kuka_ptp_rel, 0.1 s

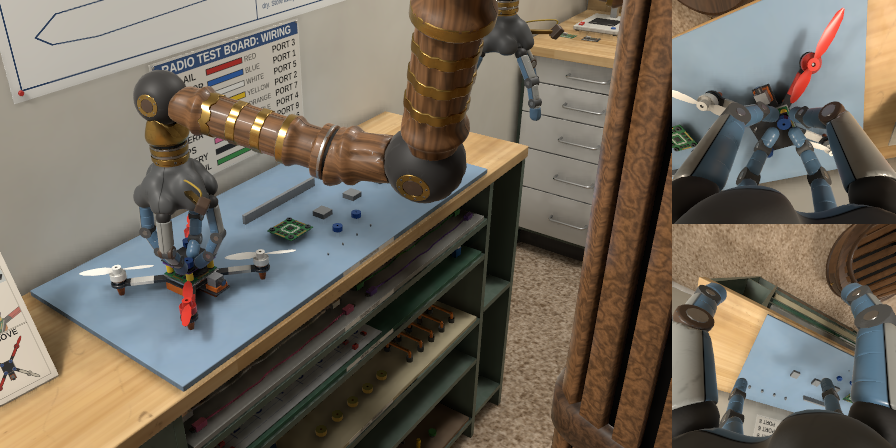R joints 71 46 -89 105 47 -101 -60, 602 -353 1061, 0 0 -100, 0 100 0, 195, tips 0 -110 179, 109 0 179, 0 109 179, -109 0 179. L joints -43 20 76 98 -20 -102 -81, 571 388 956, 0 0 -100, -71 71 0, 28, tips 0 24 179, 23 0 179, 0 -24 179, -24 0 179. Torso joints 631. Base. Camera -449 736 1598, 73 -47 -49, -55 -83 -3

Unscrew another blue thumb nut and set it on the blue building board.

L: PTP_REL {A1 2.18, A2 -1.39, A3 -3.36, A4 -0.07, A5 1.93, A6 -0.80, A7 -9.89}
L: GRIP(28.5)
